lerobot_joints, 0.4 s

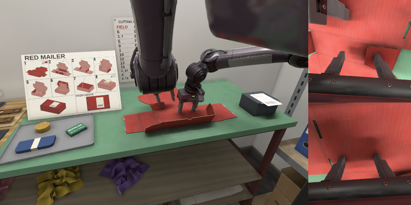R joints 33 17 -61 71 -51 -56 103, 484 -46 17, 22 0 -97, -1 100 0, 61. L joints 24 -8 -5 56 -30 -70 37, 561 33 38, 9 -27 -96, 1 96 -27, 62. Torso joints 927. Base. Camera -144 271 434, 85 -21 -48, -24 -97 0
{"right_j1.pos": 33.1, "right_j2.pos": 16.8, "right_j3.pos": -60.7, "right_j4.pos": 71.4, "right_j5.pos": -50.6, "right_j6.pos": -55.9, "right_j7.pos": 103.5, "right_grip.pos": 56, "left_j1.pos": 23.8, "left_j2.pos": -7.9, "left_j3.pos": -5.2, "left_j4.pos": 55.8, "left_j5.pos": -30.3, "left_j6.pos": -70.1, "left_j7.pos": 37.4, "left_grip.pos": 56, "t1.pos": 927.0, "forward.pos": 0.0, "left.pos": 0.0, "turn_left.pos": 0.0}

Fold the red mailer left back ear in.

{"right_j1.pos": 33.1, "right_j2.pos": 16.8, "right_j3.pos": -61.7, "right_j4.pos": 70.0, "right_j5.pos": -49.1, "right_j6.pos": -54.7, "right_j7.pos": 102.4, "right_grip.pos": 56, "left_j1.pos": 23.7, "left_j2.pos": -3.4, "left_j3.pos": -12.9, "left_j4.pos": 62.0, "left_j5.pos": -27.0, "left_j6.pos": -79.9, "left_j7.pos": 40.0, "left_grip.pos": 56, "t1.pos": 926.4, "forward.pos": 0.0, "left.pos": 0.0, "turn_left.pos": 0.0}
